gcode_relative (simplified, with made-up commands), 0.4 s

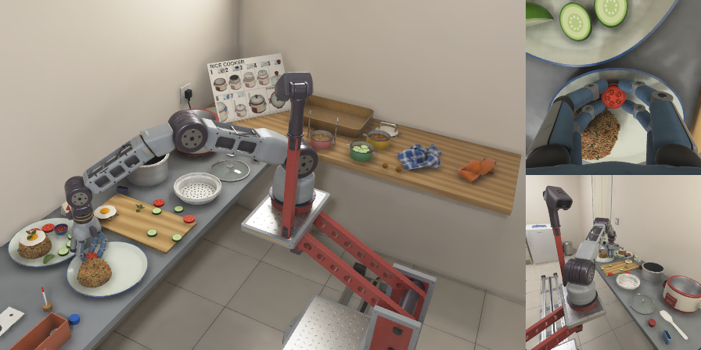R 734 576 25, 0 1 -100, -16 -99 -1, 14, tips 18 -15 146, 18 15 146, -18 21 146, -18 -20 146. Base. Camera -320 1442 1183, 37 -75 -55, -88 -47 4

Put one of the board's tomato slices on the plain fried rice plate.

G91 G1 X0.0 Y0.3 Z-1.6 A0.0 B0.0 C0.0 S11.7
M100 (middle) 0.0 2.6 1.1
M100 (ring) 0.0 -2.7 1.2
